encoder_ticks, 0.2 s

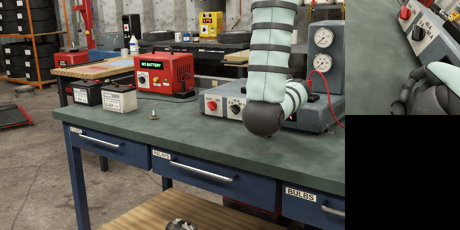R joints 83 -23 123 -55 -59 13, 182 -234 0, 0 0 -100, 77 -64 1, 12, tips 15 27 108, 22 63 110, 5 44 66, -12 41 58, -27 38 54. Torso joints 409. Base. Camera -471 922 475, 65 -70 -28, -74 -67 -6
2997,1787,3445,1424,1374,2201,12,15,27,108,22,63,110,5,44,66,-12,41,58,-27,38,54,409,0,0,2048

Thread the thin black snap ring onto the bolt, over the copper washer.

3005,1797,3464,1374,1360,2250,0,16,31,107,22,59,108,5,45,64,-11,41,58,-27,39,53,409,0,0,2048
